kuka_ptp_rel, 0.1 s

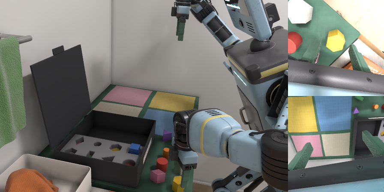R joints 161 32 -89 94 -50 109 -111, 406 -149 443, 0 0 -100, 0 100 0, 110. L joints 124 65 -110 128 83 -78 79, 390 288 56, 0 1 -100, -26 96 1, 60. Torso joints 397. Base. Camera 509 960 629, 3 -92 -40, -100 -6 6

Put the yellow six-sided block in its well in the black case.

R: PTP_REL {A1 0.07, A2 0.00, A3 0.03, A4 -0.09, A5 0.01, A6 0.08, A7 -0.04}
L: PTP_REL {A1 0.70, A2 -0.44, A3 -1.80, A4 -0.22, A5 -0.47, A6 1.19, A7 0.26}
